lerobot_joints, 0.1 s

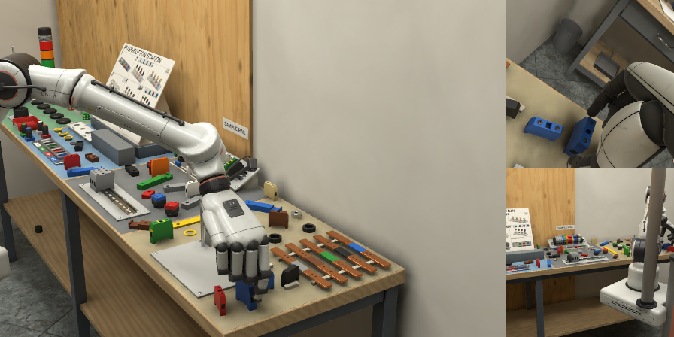R joints 65 40 74 -52 55 55, 303 -718 829, 0 1 -100, -39 -92 0, 45, tips 21 20 177, 22 112 178, 9 62 106, -14 57 94, -30 55 84. Torso joints 379. Base. Camera -709 -1437 1532, 77 53 -34, 57 -82 0
{"j1.pos": 64.9, "j2.pos": 39.6, "j3.pos": 73.6, "j4.pos": -52.2, "j5.pos": 54.8, "j6.pos": 55.0, "grip.pos": 33, "thumb_x.pos": 21.2, "thumb_y.pos": 20.3, "thumb_z.pos": 176.7, "index_x.pos": 21.6, "index_y.pos": 112.1, "index_z.pos": 178.3, "middle_x.pos": 9.1, "middle_y.pos": 62.0, "middle_z.pos": 105.6, "ring_x.pos": -14.2, "ring_y.pos": 57.0, "ring_z.pos": 93.9, "little_x.pos": -30.1, "little_y.pos": 55.4, "little_z.pos": 84.3, "t1.pos": 379.4, "forward.pos": 0.0, "left.pos": 0.0, "turn_left.pos": 0.0}

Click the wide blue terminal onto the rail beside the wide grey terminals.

{"j1.pos": 64.9, "j2.pos": 40.1, "j3.pos": 74.2, "j4.pos": -52.6, "j5.pos": 53.7, "j6.pos": 56.4, "grip.pos": 33, "thumb_x.pos": 21.3, "thumb_y.pos": 20.3, "thumb_z.pos": 176.7, "index_x.pos": 21.7, "index_y.pos": 112.1, "index_z.pos": 178.3, "middle_x.pos": 9.1, "middle_y.pos": 62.0, "middle_z.pos": 105.7, "ring_x.pos": -14.3, "ring_y.pos": 57.1, "ring_z.pos": 94.0, "little_x.pos": -29.7, "little_y.pos": 55.3, "little_z.pos": 84.3, "t1.pos": 379.4, "forward.pos": 0.1, "left.pos": -0.1, "turn_left.pos": 0.0}
